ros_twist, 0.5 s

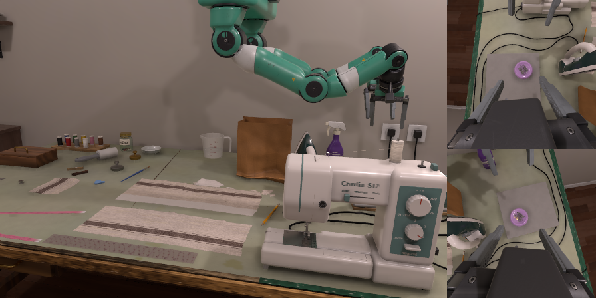R 513 -70 312, 10 44 -89, 97 -22 0, 80. L 515 93 311, 9 -44 -89, -98 -19 0, 80. Base. Camera 300 -1312 530, -26 93 -26, 96 28 1

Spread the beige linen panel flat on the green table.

right_twist: {linear: {x: 0.000, y: 0.000, z: 0.000}, angular: {x: 0.00, y: 0.00, z: 0.00}}
right_gripper: {position: 0.080}
left_twist: {linear: {x: 0.000, y: 0.000, z: 0.000}, angular: {x: 0.00, y: 0.00, z: 0.00}}
left_gripper: {position: 0.080}
cmd_vel: {linear: {x: -0.080, y: -0.053}, angular: {z: 0.250}}
